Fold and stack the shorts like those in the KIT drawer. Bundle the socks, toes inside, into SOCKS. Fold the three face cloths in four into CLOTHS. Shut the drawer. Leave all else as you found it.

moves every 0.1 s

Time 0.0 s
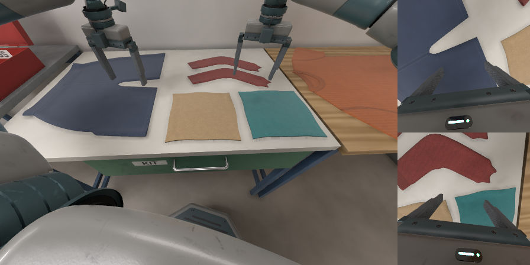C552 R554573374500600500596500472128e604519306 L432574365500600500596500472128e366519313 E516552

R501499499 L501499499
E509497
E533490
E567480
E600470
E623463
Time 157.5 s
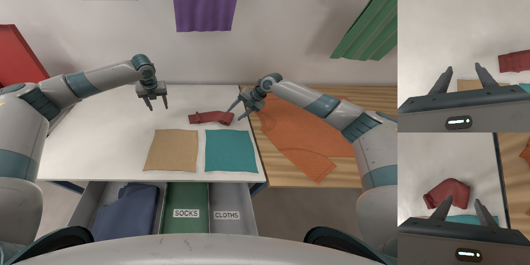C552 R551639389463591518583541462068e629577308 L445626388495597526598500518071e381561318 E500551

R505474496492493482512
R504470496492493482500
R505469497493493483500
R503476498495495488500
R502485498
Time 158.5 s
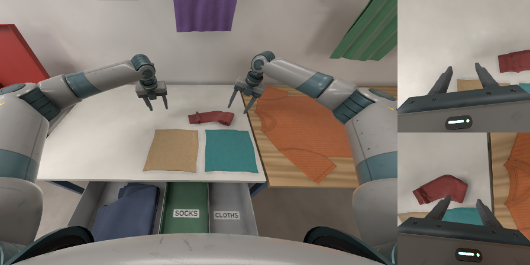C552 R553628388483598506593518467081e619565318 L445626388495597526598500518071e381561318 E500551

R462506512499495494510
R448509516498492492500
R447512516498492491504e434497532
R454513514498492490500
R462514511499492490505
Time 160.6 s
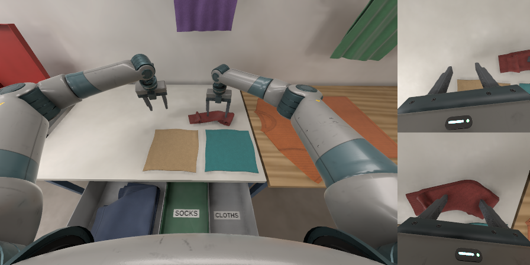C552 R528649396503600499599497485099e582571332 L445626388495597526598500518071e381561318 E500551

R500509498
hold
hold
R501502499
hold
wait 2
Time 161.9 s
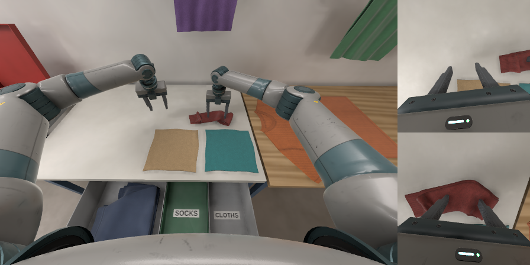C552 R528650396504600500599496485091e581572333 L445626388495597526598500518071e381561318 E500551

hold
hold
hold
R501502499500500500491
hold
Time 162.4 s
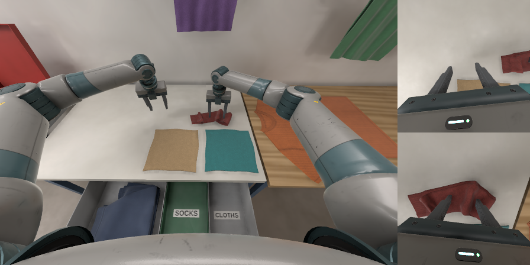C552 R528650396504600500599496485075e582572332 L445626388495597526598500518071e381561318 E500551

hold
hold
R501502498500500501492
hold
R500502498500500501492
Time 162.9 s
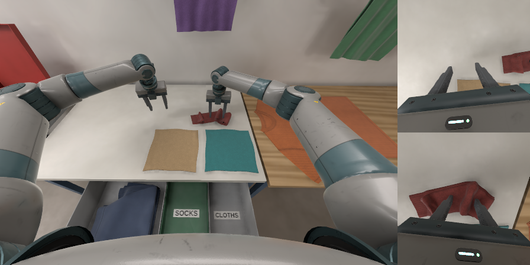C552 R528650396504600500599496485059e582572332 L445626388495597526598500518071e381561318 E500551

hold
R500502498500500501492
hold
R500502499500500501490
R500502499500500500490
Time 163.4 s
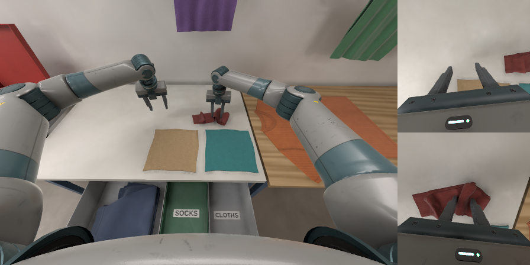C552 R528650396504600500599496485042e582572332 L445626388495597526598500518071e381561318 E500551

R500502499500500500493
hold
hold
R501502498500500501491
hold
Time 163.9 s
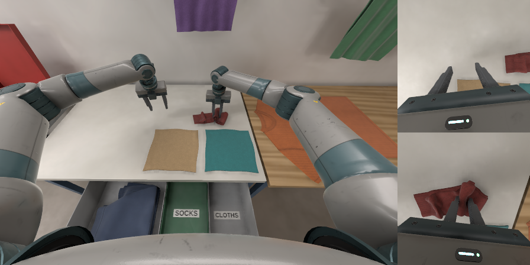C552 R528650396504600500599496486027e581572333 L445626388495597526598500518071e381561318 E500551

R501502498500500501492
hold
hold
R500503498500500501490
R500503498500500501490
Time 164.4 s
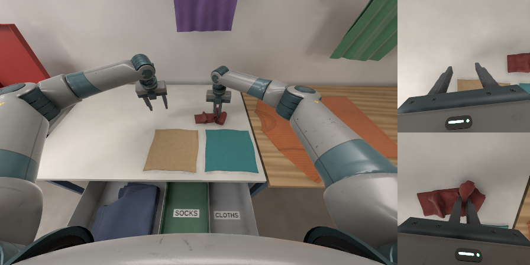C552 R528650396504600500599496486013e582572332 L445626388495597526598500518071e381561318 E500551

hold
hold
R500503498500500500493
R500503498500500500493
R500503498500500500494
R500503498499500500495
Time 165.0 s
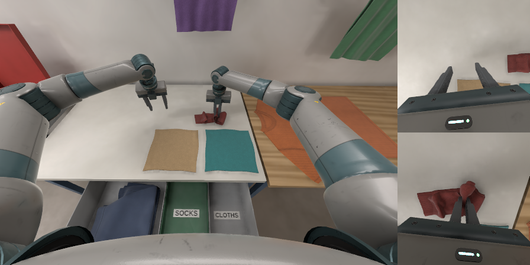C552 R528650396504600500599496486011e582572333 L445626388495597526598500518071e381561318 E500551

R500502498499500501495
R500502498500500501495
R501503498500501501500
hold
hold
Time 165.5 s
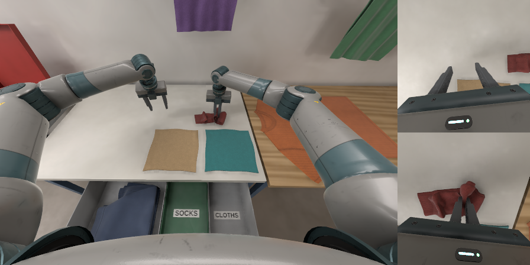C552 R528650396504600500599496486010e582572332 L445626388495597526598500518071e381561318 E500551

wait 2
R499497499
R498492499500500501500e497494502
R496487500500500502500
R496483499
R495480499500500503500
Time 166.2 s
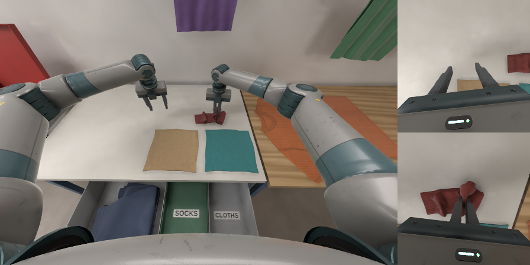C552 R527647396502600500599498485010e582570332 L445626388495597525598500518071e381561318 E500551

R495478499
R494478498500499502500
R494477497500498501500
R493476495500497500500
R493475493500496500500
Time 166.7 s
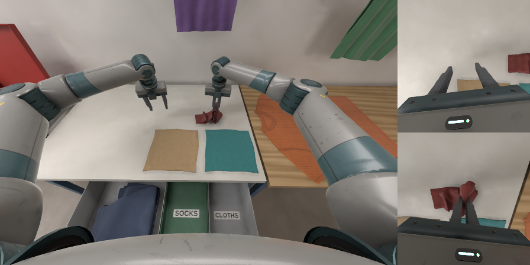C552 R525639396500600500599500487010e583566333 L445626388495597526598500518071e381561318 E500551

R492474490500496500500
R492474488500496500500
R491473485500496500500
R491472484500496500500
R490471482500496500500e502484501
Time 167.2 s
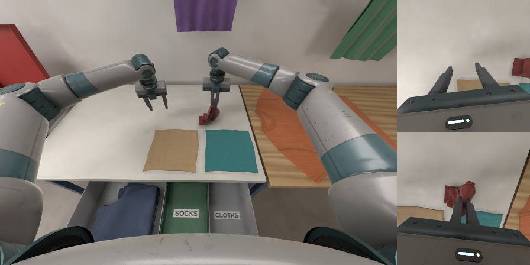C552 R521628391500600500600500493010e584562333 L445626388495597525598500518071e381561318 E500551

R490470480500496500500
R489469478499496500500
R488468476499496501500
R487468474499496500500
R487469475500496500500
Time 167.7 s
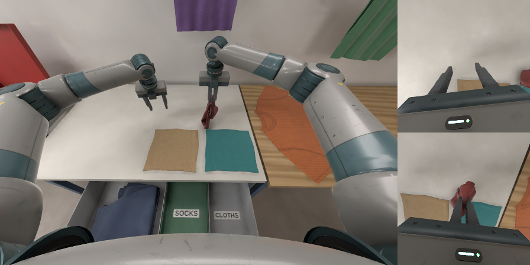C552 R516616383500600500600500498010e586555334 L445626388495597525598500518071e381561318 E500551

R491477481
hold
R499494495
hold
hold
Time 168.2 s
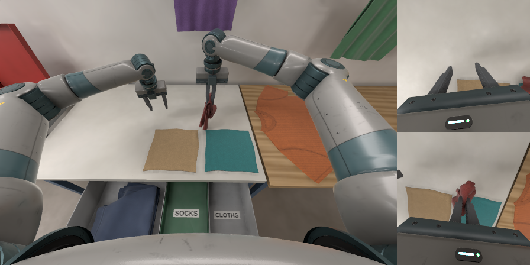C552 R514611379500600500600500501010e586552334 L445626388495597525598500518071e381561318 E500551

hold
hold
hold
hold
hold
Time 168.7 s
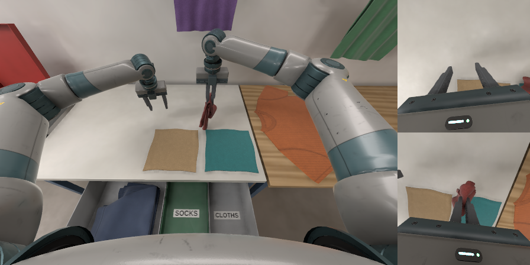C552 R514611378500600500600500501010e586552334 L445626388495597526598500518071e381561318 E500551

hold
hold
hold
hold
hold
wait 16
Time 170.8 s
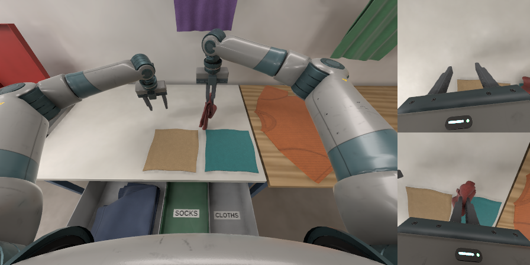C552 R514611378500600500600500501010e586552334 L445626388495597526598500518071e381561318 E500551

B498500500
B497500500
B496500500
B495500500
B493500500
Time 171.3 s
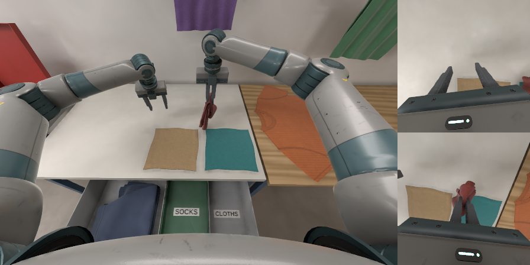C552 R514611378500600500600500501010e586552334 L445626388495597525598500518071e381561318 E500551

B492500501
B491500501
B491500500
B490500500
B490500500
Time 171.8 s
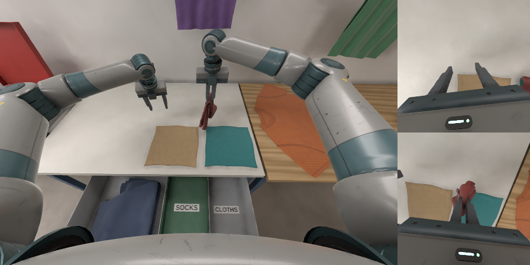C552 R514611378500600500600500501010e586552334 L445626388495597525598500518071e381561319 E500551

B489500501
B489500501
B489500500
B490500500
B490500500
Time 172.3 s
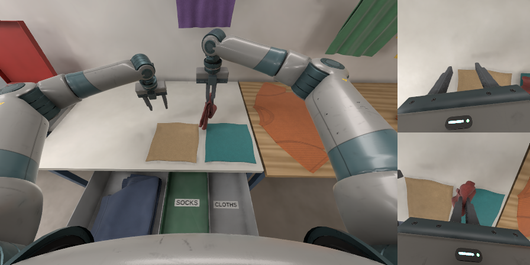C552 R514610379500600500600500501010e586552334 L445626388495597526598500518071e381561319 E500551

B490500501
B491500501
B492500500
B493500500
B494500500
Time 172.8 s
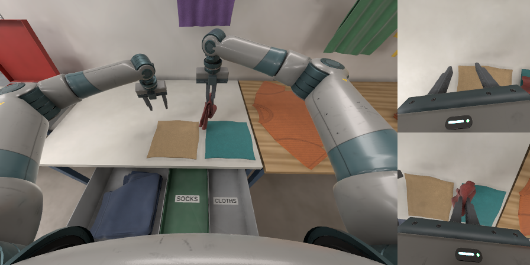C552 R514611379500600500600500501010e586552334 L445626388495597526598500518071e381561318 E500551

B495500500
B496500500
B497500500
hold
hold
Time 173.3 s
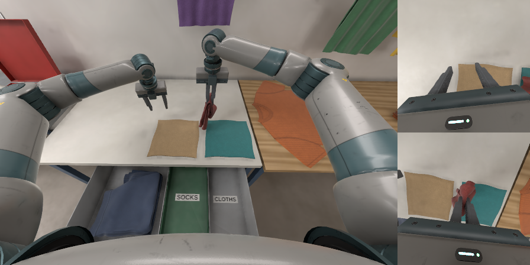C552 R514611379500600500600500501010e586552334 L445626388495597526598500518071e381561318 E500551

B499500500
B497500501
B496500501
B495500500
B493500500
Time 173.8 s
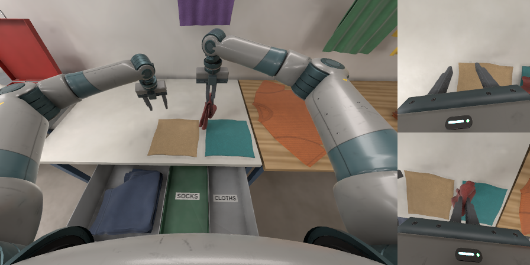C552 R514610378500600500600500501010e586552334 L445626388495597526598500518071e381561318 E500551

B492500500
B492500500
B491500500
B490500501
B490500501
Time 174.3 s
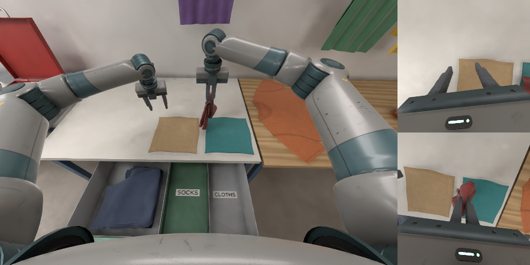C552 R514611378500600500600500501010e586552334 L445626388495597525598500518071e381561319 E500551

B489500500
B489500500
B489500501
B490499501
B490499500
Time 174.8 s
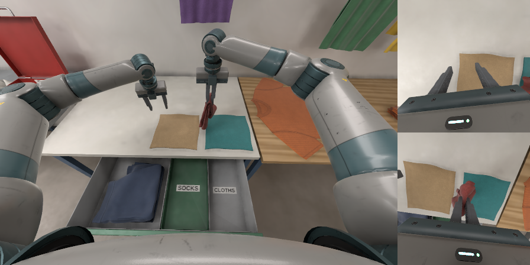C552 R514611379500600500600500501010e586552334 L445626388495597526598500518071e382561319 E500551

B490500500
B491501500
B492500500
B493500501
B493500501
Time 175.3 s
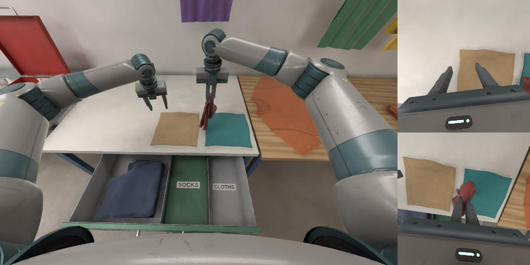C552 R514611379500600500600500501010e586552334 L445626388495597526598500518071e382561319 E500551

B495500500
B496500500
hold
B499500500
B495500500
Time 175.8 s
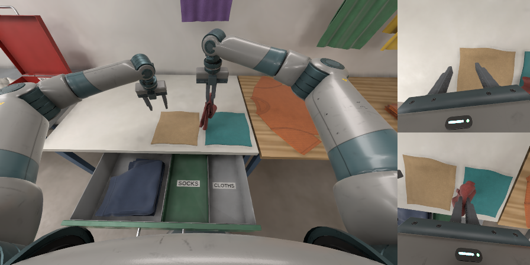C552 R514611379500600500600500501010e586552334 L445626388495597525598500518071e382561318 E500551

B488500500
B484500500
B489500501
hold
hold
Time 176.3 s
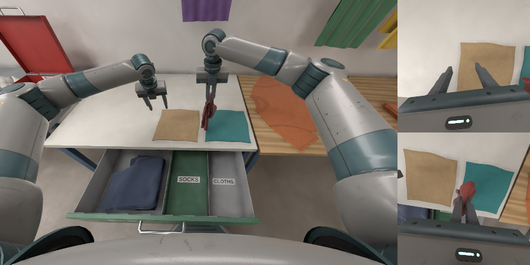C551 R514610379500600501600500501010e586552335 L445625389495596526598500518071e381561320 E500551

hold
hold
hold
hold
hold
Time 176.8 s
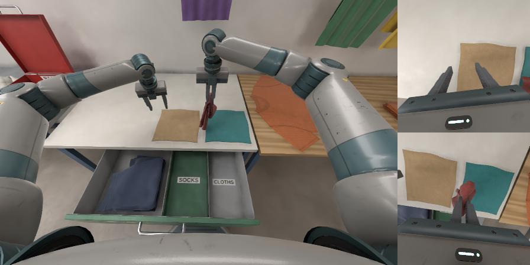C552 R514610378500600500600500501010e586552334 L445625388495597526598500518071e381561318 E500551

hold
hold
hold
hold
hold
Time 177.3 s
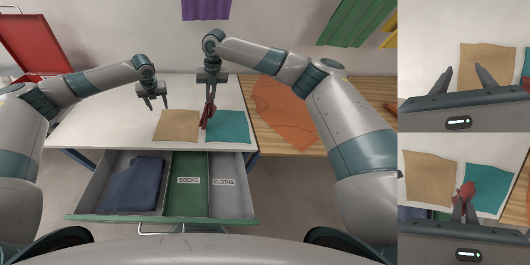C552 R514611378500600500600500501010e586552334 L445626388495597525598500518071e381561318 E500551

hold
hold
hold
hold
hold
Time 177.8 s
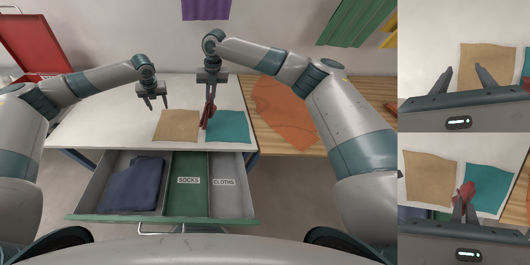C552 R514611378500600500600500501010e586552334 L445626388495597525598500518071e381561318 E500551

hold
hold
hold
hold
hold
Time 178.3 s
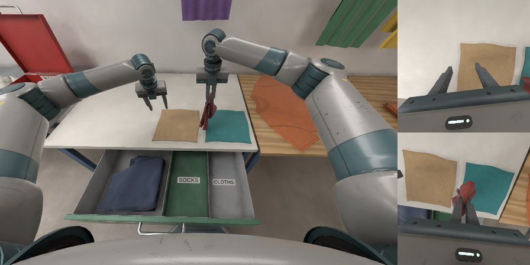C552 R514611378500600500600500501010e586552334 L445626388495597526598500518071e381561318 E500551

hold
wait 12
R505499480
R509499461
R513500446
R514499441
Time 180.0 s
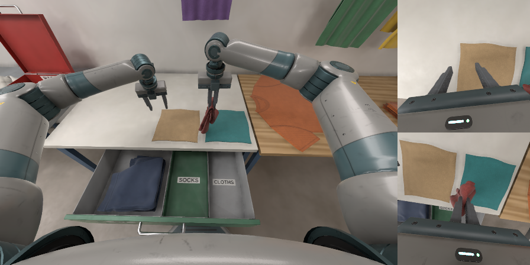C552 R516611367500600501600500501010e592553332 L445626388495597525598500518071e381561318 E500551

R514500442
R513501444e527502490
R512502447498501500500e523502491
R512501449e519503492
R511501451e518506492
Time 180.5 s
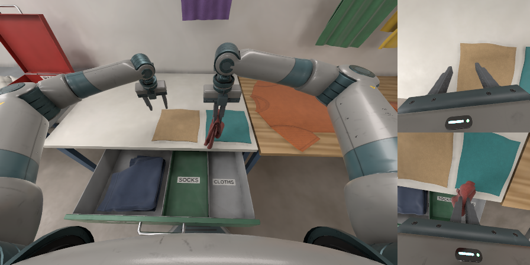C552 R521611346500600501600500500010e603554328 L445625388495597525598500518071e381561318 E500551

R510502454e515505493
R510504457
R509508458
R509512460
R509516460
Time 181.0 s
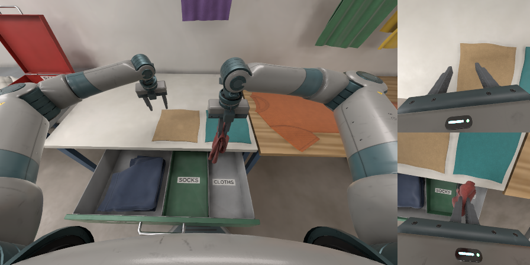C552 R525614330500600500600500500010e608557326 L445626388495597525598500518071e381561318 E500551

R508521461
R508525463
R507528467
R506530471
R505530477
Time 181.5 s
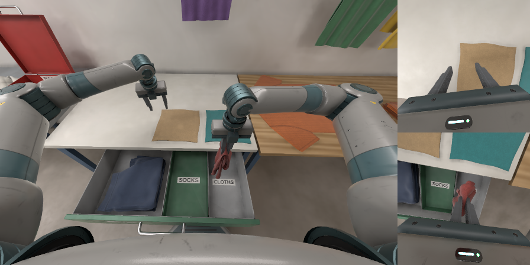C552 R528625316500600500600500500010e611564323 L445626388495597525598500518071e381561318 E500551

R503531482
R502532488
R501533492
R500536495
R500539497
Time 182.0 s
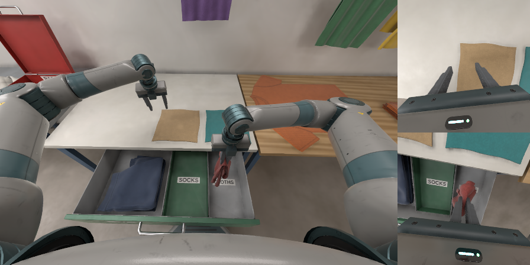C552 R528639313500600499600500500010e612574321 L445626388495597526598500518071e381561318 E500551

R500541497
R501541497
R501539498e502522491
R501536498e502519492
R500530498
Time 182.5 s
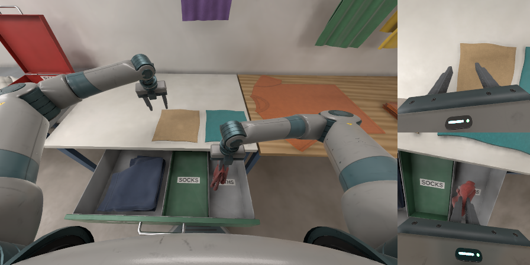C552 R528655312500600499600500500010e612584317 L445626388495597526598500518071e381561318 E500551

R499523498
R497515499
R493510499
R487506499
R481504499
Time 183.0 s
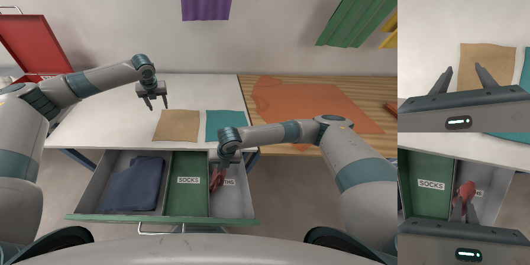C552 R526661312500600500600500500010e611589316 L445626388495597526598500518071e381561318 E500551

R475503499
R470502500
R466502499
R464501499
R464502499
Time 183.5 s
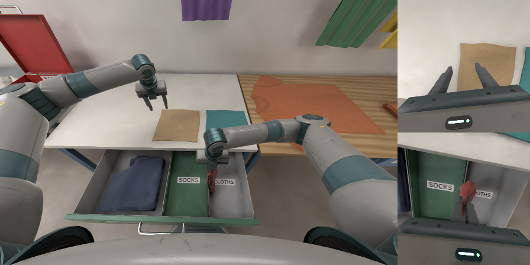C552 R513662312501600500600499500010e598592321 L445626388495597525598500518071e381561318 E500551

R464502499501500501500e464505511
R466503499
R469503499
R472504499
R475505499
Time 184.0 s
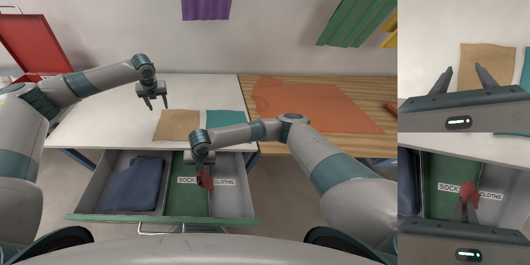C552 R500664312500600500600500500010e585594324 L445626388495597526598500518071e382561318 E500551

R477507499
R478508499
R479509499
R479510500
R480510500
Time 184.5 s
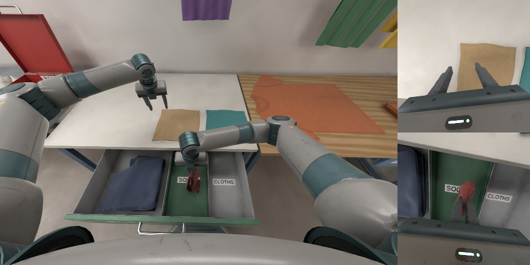C552 R491667312500600500600500500010e576598325 L445626388495597526598500518071e382561318 E500551

R481511499
R483511499
R484510499
R485509499500500501500
R485509499500500503500
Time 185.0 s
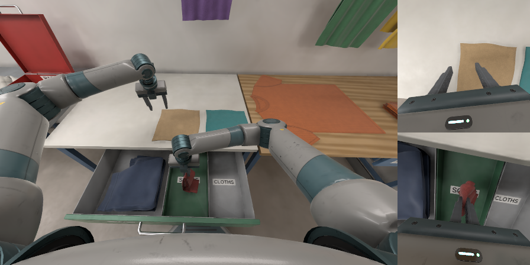C552 R484672312500600500600500500010e569601324 L445626388495597526598500518071e382561318 E500551

R485509499500500504500
R485509499500500504500
R486508499500500504500
R487508500501500504500e496504498
R488508500501500505500
